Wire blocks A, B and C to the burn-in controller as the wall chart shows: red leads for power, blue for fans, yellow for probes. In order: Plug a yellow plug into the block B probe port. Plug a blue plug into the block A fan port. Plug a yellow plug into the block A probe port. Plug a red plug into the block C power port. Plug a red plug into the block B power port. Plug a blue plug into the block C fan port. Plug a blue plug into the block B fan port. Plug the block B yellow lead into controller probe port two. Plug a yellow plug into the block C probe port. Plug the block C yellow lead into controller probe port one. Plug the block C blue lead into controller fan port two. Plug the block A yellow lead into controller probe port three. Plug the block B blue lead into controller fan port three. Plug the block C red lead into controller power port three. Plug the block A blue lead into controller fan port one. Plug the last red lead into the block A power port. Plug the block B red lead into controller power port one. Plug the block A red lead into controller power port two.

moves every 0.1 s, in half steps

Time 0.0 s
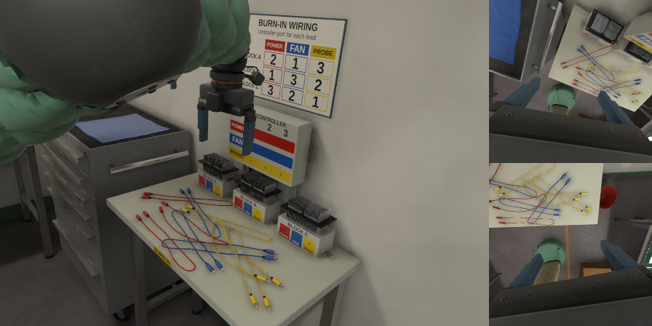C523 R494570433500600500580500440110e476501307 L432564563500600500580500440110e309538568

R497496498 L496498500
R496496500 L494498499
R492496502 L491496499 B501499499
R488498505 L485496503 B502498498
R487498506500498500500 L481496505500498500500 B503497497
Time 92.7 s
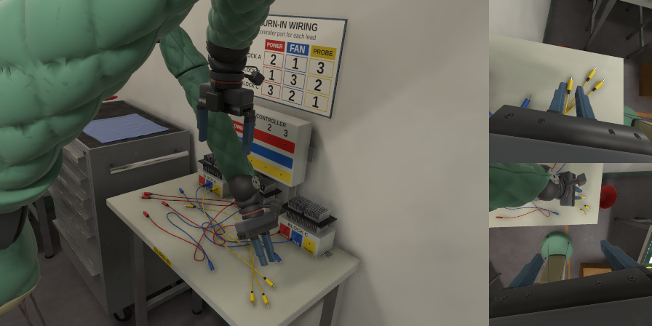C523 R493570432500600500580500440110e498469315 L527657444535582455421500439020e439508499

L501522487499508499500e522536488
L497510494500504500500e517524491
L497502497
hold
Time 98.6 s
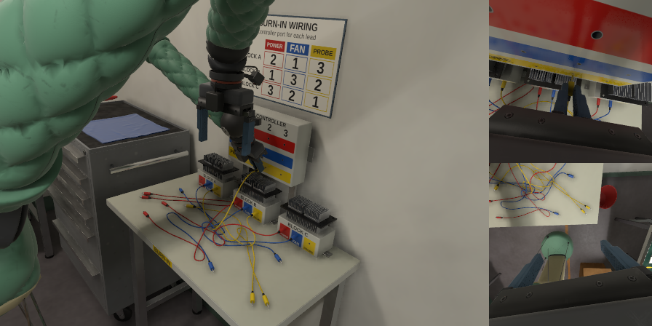C523 R493570432500600500580500440110e498470313 L522622524542583537566500425011e398514549

L507496510
L510496510
L511498511
L513498513500498497500
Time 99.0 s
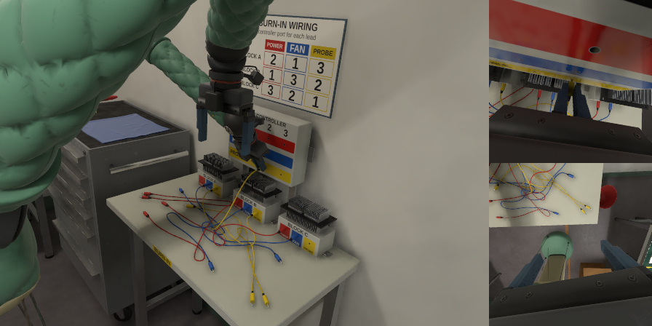C523 R493569432500600500580500440110e498470314 L524622525541583537566501425011e399515549

L516498515
hold
L507496510
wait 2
L503496506
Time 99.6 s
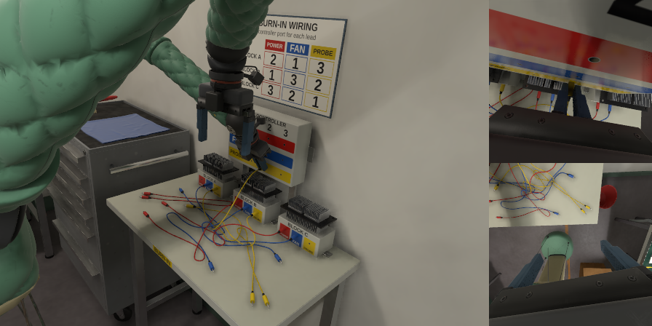C523 R493570432500600500580500440110e498470314 L525622526541584537567500426011e399516549

L500496503
L497496500
hold
L496496499
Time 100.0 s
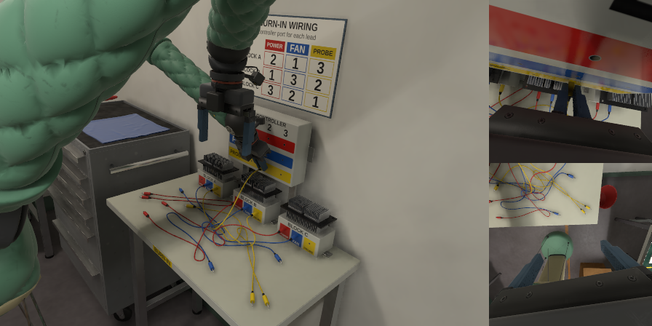C523 R493570432500600500580500440110e498470314 L525622526541583537567500426011e399515549

hold
hold
hold
hold
L497496500500500500510
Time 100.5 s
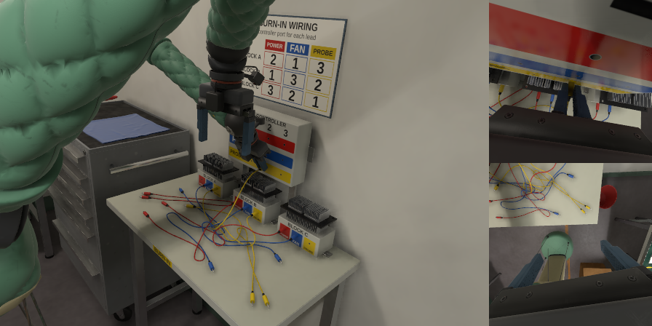C523 R493570432500600500580500440110e498470313 L525622526542583538567500426011e399515549

L497496500500500500509
hold
hold
hold
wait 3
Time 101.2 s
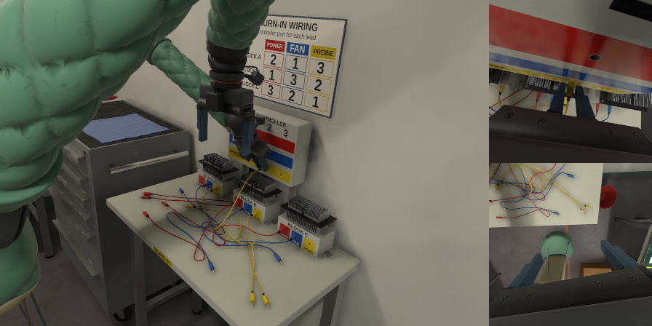C523 R493570432500600500580500440110e498470313 L525622526542583538567500426020e399515549

L489476492
L480456480500502500500e494478494
L471450461500508500500e490470493
L465460438500516500500
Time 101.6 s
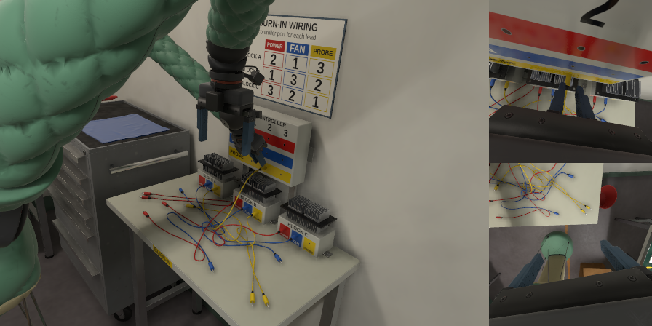C523 R493570432500600500580500440110e498470313 L521614520543583536564500423020e396510548

L473484421501530499500
L486506411500542500500
L496522410500548500500
L501526409500552500500e523522497
